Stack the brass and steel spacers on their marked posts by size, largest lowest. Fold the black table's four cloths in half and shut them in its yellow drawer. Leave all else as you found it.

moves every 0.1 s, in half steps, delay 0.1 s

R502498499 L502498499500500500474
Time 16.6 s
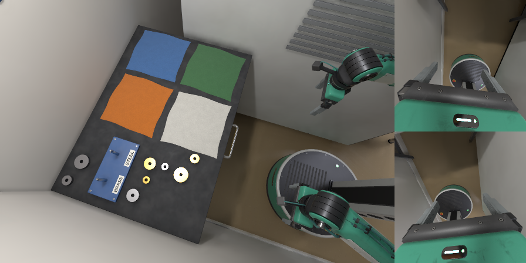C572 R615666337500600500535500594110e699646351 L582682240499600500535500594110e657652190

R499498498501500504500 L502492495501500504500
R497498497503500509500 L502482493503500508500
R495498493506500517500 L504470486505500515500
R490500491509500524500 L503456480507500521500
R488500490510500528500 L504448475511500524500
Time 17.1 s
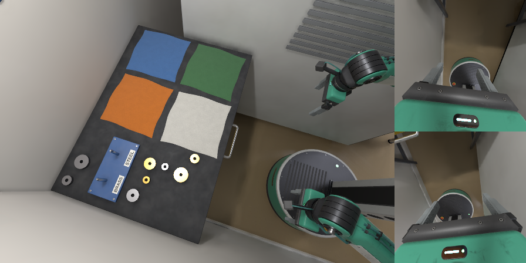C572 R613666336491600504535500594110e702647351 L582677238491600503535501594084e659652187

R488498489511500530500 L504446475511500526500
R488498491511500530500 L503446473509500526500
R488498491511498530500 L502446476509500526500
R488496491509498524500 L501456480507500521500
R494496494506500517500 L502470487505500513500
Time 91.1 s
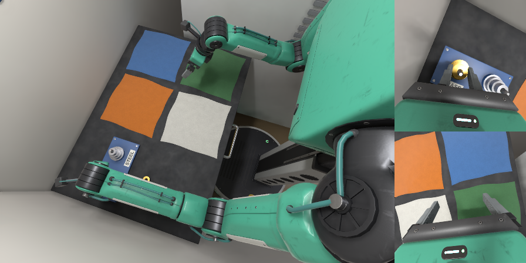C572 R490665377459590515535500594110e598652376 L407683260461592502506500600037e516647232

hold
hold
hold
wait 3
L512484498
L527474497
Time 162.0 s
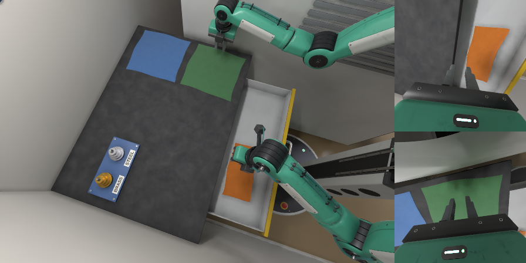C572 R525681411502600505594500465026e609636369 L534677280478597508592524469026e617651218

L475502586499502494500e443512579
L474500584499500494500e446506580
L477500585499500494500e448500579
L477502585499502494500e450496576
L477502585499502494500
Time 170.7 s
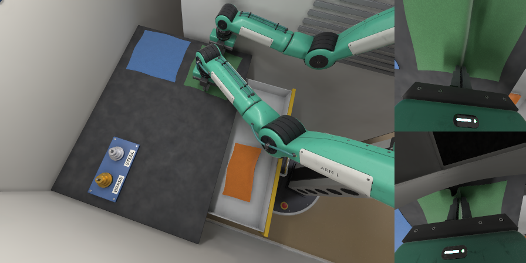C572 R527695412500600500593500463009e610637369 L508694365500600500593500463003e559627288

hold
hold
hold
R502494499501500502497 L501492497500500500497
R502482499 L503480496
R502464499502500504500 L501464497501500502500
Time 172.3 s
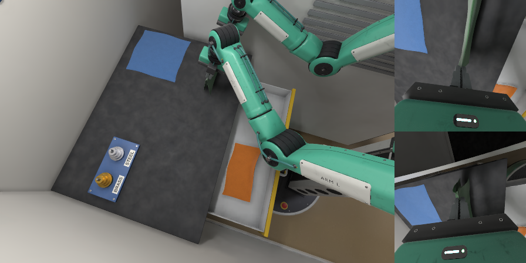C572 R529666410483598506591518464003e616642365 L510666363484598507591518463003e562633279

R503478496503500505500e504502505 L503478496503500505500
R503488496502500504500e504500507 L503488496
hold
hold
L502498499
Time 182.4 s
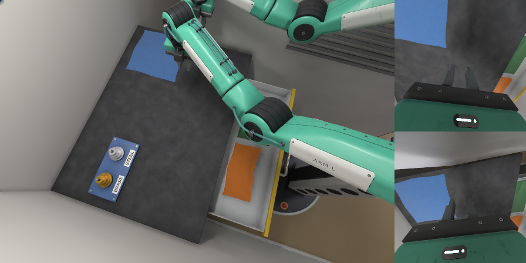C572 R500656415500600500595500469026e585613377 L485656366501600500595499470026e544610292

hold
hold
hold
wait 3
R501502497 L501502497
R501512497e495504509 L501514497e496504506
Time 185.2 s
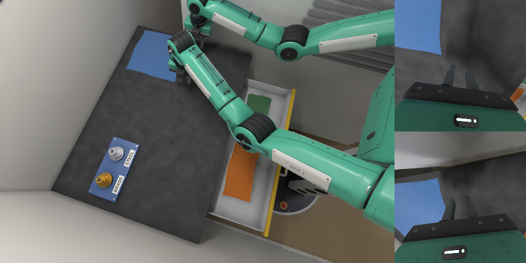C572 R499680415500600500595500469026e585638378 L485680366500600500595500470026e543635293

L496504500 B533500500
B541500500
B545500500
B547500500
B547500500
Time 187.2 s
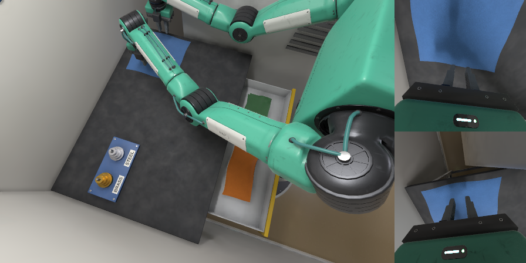C572 R458681436500600500595500469026e544638399 L443681387500600500595500470026e501635314

R502510499500500500525 L501510497500500500524
R503522501 L502522499
R504530500 L502528499
R503532501 L500530500
R503532501 L501530497
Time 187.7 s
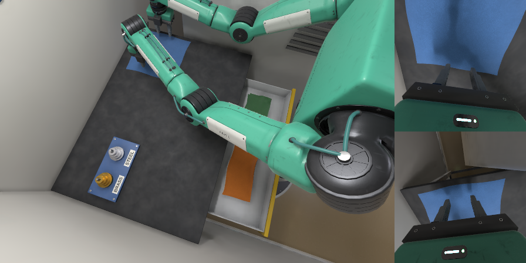C572 R458686436500600500595500469051e544638399 L443686387500600500595500470050e502635314

R503528501 L502528499
R503522501 L502524499500502500500
R503518501 L501516497
R502512499 L501510497
R503508496 L503508496
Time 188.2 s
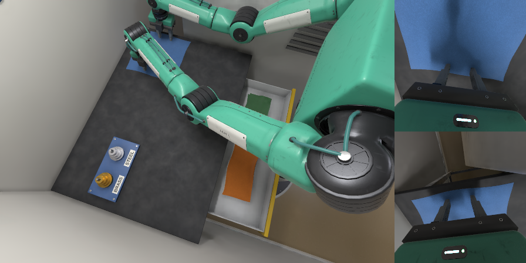C572 R458694437500600500595500469051e544639399 L443693387500600500595500469050e502635315

R503504496 L503504496
R503502496 L501502497
R503504496 L501502497
hold
hold
R503504496500500500497 L503502496500500500497
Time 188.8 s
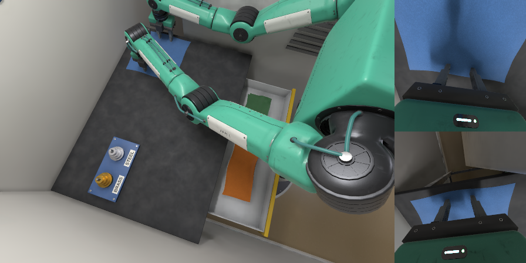C572 R458694437500600500595500469051e544638399 L443694387500600500595500469050e502634315

hold
hold
R501504497498500501497 L501502497500500500497
hold
R502504499500500500497 L503502496499498498497
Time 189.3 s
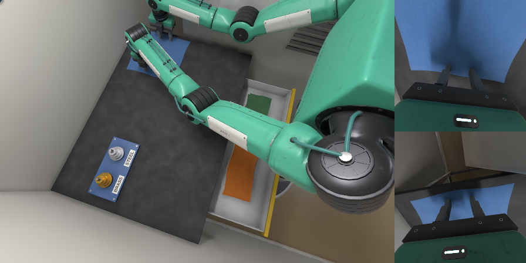C572 R458694437500600500595500469046e544638399 L443694387500600500595500469045e502635315

hold
R503504496500500500497 L501502497500500500497
hold
R503504496500500500497 L503502496500500500497
hold
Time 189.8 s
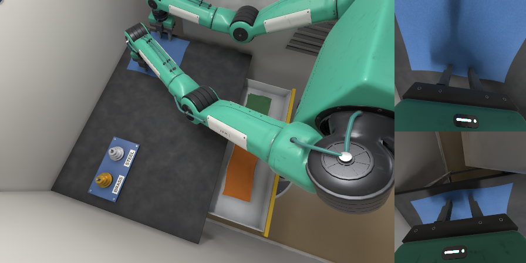C572 R458694437500600500595500469041e544638399 L443694388500600500595500469039e502634315

R504504498498500501497 L503502496499500498497
hold
R504504498500500500497 L503502496500500500497
hold
R501504497500500500497 L503502496502500499497
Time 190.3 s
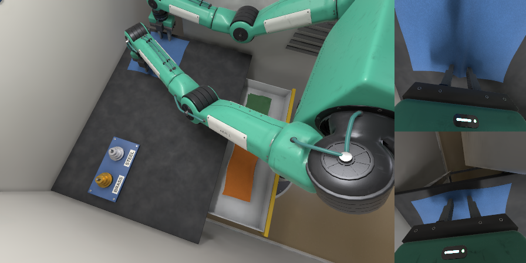C572 R458694437500600500595500469035e544638399 L443694388500600500595500469032e502634315

hold
R504504498500500500497 L503502496499500498497
hold
R504504498500500500497 L503502496500500500497
L503502496
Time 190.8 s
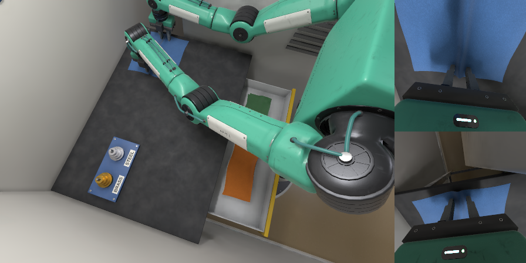C572 R458694437500600500595500469030e544638399 L443694388500600500595500469027e502634315

R504504498500500500497 L503502496500500500497
hold
R502504499500500500497 L503502496499500498497
hold
R504504498500500500497 L501502497500498500497
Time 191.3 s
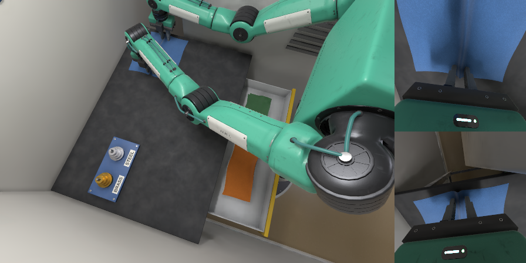C572 R458694437500600500595500469024e544638399 L443694387500600500595500469019e502635315

hold
R504504498500500500497 L503502496500500500497
hold
R501504497500500500497 L503502496499500498497
hold
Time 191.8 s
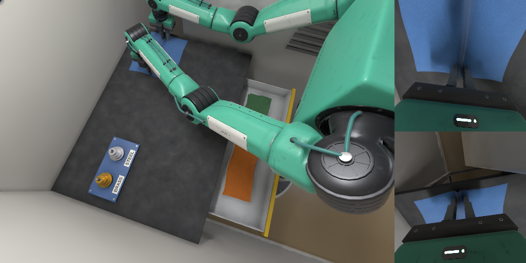C572 R458694437500600500595500469019e544638399 L443694388500600500595500469014e502635315

R504504498500500500497 L503502496500500500497
hold
R504504498500500500497 L503502496500500500497
hold
R501504497500500500497
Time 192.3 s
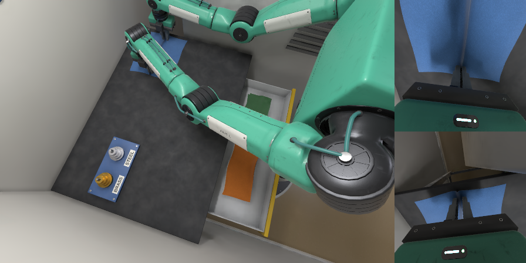C572 R458694437501600500595500469012e544638399 L443694388500600500595500469003e502635315

hold
R504504498498500501497
hold
R504504498500500500500
hold
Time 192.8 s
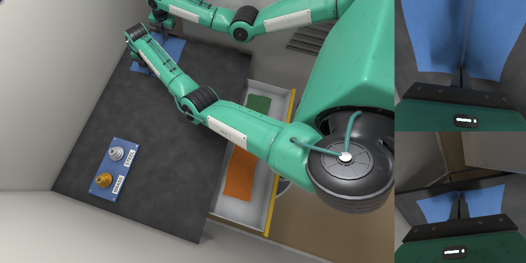C572 R458694437500600500595500469003e544638400 L443694387500600500595500469003e502635315

hold
R504486498502500504497 L503484496502500504497
R503468496503500510500 L503468496504500507500
R503456496503500512500 L503456496503500510500
R503458496503500510504 L503458496503500510504
R504474498 L501474497
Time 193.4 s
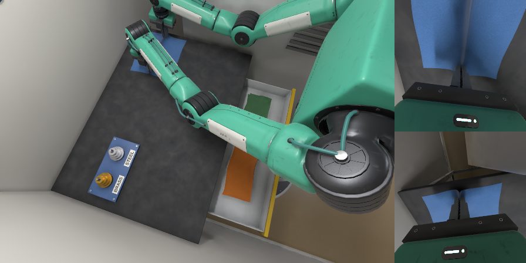C572 R458689437495600502595506469003e547642398 L443689387495600502595505469003e503638312

R502492499
R500498500
hold
hold
hold
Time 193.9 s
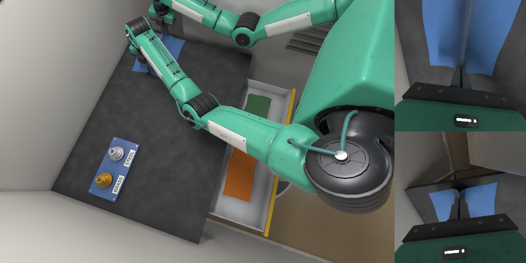C572 R458686437493600502595507469003e547643398 L443686387493600502595507469003e503639312

hold
hold
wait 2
R501496497
hold
hold
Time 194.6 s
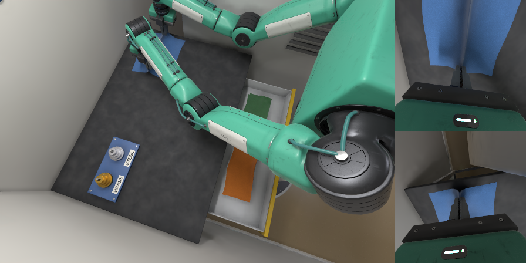C572 R458686437493600502595508469003e547643398 L443686387493600502595507469003e503639312

hold
R503494496 L504494498
R503482496e497480504 L504482498e497480504
R501466497e497462504 L502468499e497462504
R502452499e495452504 L501454497e497452504
R504448498e495452503 L503448496e497452504
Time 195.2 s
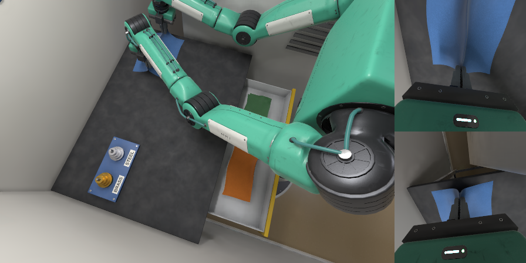C572 R458682437493600502595508469003e547640398 L443682388493600502595507469003e503636312

R502450499e495452503 L501448497e497452504
R501456497e495454503 L501456497e495454504
R501462497e496456502 L502462499e497454504
R502464499e496456502 L502464499e497456504
R502462499e496456502 L502462499e497456504
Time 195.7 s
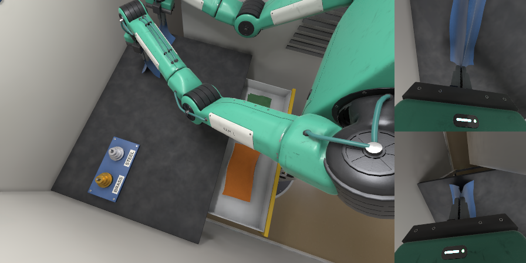C572 R458670437493600502595508469003e547629398 L443670387493600502595507469003e503625312

R503460496e496456502 L503462496e497456504
R503464496e496456502 L503464496e499456503
R502474499e496458502 L501472497e499458503
R502488499e496474502 Le499472503
Re497488504
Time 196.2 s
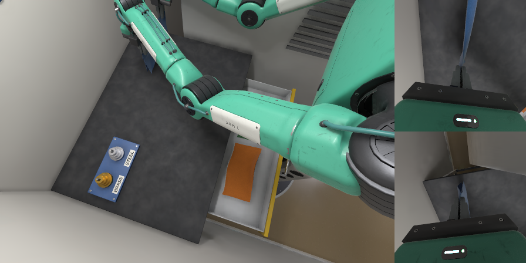C572 R458661437493600502595508469003e547619398 L443661387493600502595508469003e504615312

hold
hold
hold
hold
L503498496
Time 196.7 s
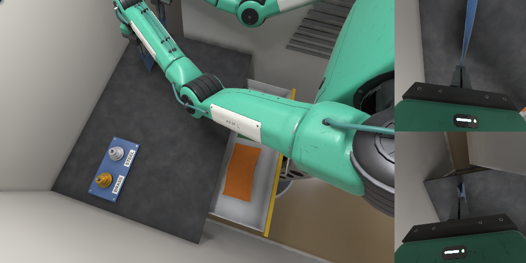C572 R458661437493600502595508469003e548618398 L443661388493600502595507469003e504614312

hold
hold
hold
hold
hold
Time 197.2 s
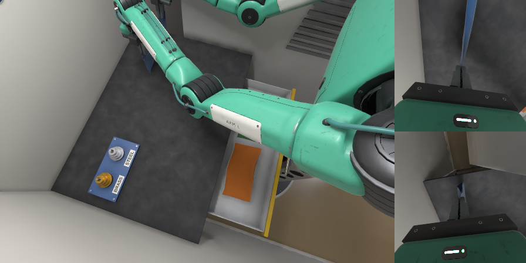C572 R458661437493600502595508469003e547618398 L443661387493600502595507469003e504614312

hold
hold
hold
B495500500
B484500500
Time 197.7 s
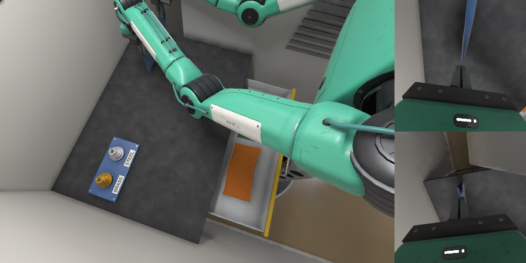C572 R458661437493600502595507469003e547618398 L443661387493600502595507469003e504614312

B470500500
B457500499
B447500499
L506492495501500502500 B442500500
L499498498 B441500500
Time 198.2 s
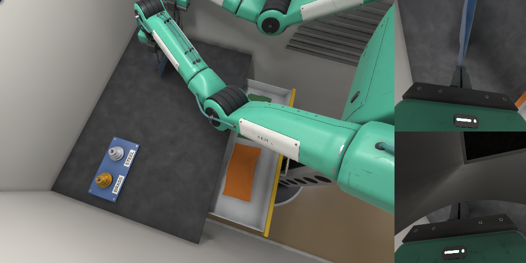C572 R478661427493600502595508469003e564619390 L462660378493600502595508469003e520615303

B444500499
B451500499
L500500500 B461500500
B474500500
B488500500
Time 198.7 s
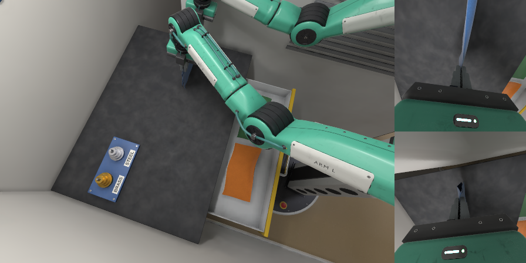C572 R502661416492600502595508469003e589618377 L486660366492600502595508469003e545614291

hold
hold
hold
hold
hold
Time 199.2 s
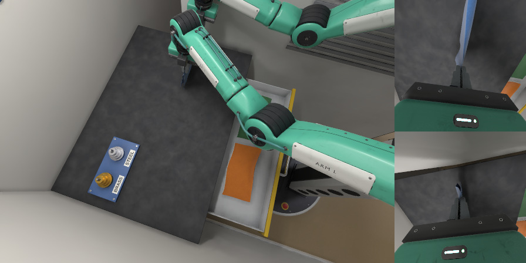C572 R502661416493600502595507469003e591618376 L486661366493600502595507469003e547614290

hold
hold
hold
hold
hold
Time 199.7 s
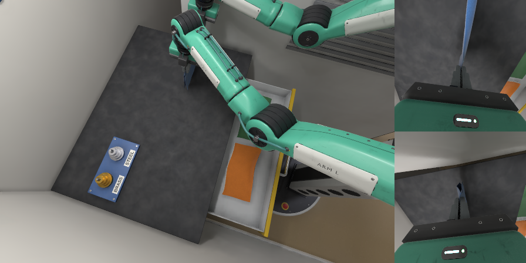C572 R502661415493600502595507469003e591618376 L487661366493600502595508469003e547614290

hold
hold
hold
hold
hold
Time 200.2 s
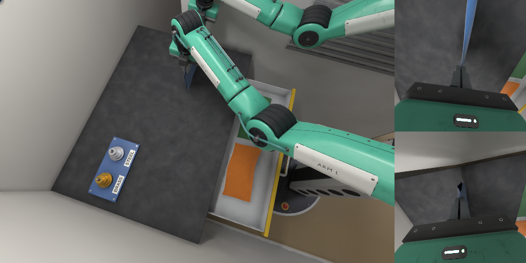C572 R502661415493600502595508469003e592618376 L487661366493600502595508469003e547614290

hold
hold
hold
hold
hold
